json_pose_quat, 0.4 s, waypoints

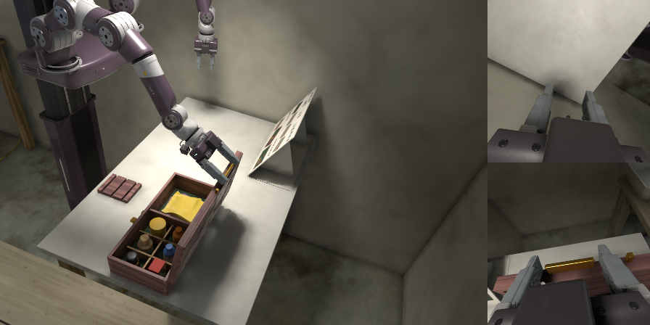R 713 -274 305, 81 0 -58, 0 -100 0, 84. L 366 299 302, 0 0 -100, -94 -34 0, 44. Base. Camera 972 -1059 1060, -20 73 -66, 93 35 11
{"right": {"position": [0.713, -0.274, 0.305], "rotation": [0.001, -0.890, -0.002, -0.456], "gripper": 0.084}, "left": {"position": [0.366, 0.299, 0.302], "rotation": [0.001, -0.819, 0.574, -0.001], "gripper": 0.044}, "base": [0.000, 0.000, 0.000]}

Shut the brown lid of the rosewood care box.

{"right": {"position": [0.714, -0.274, 0.305], "gripper": 0.078}}
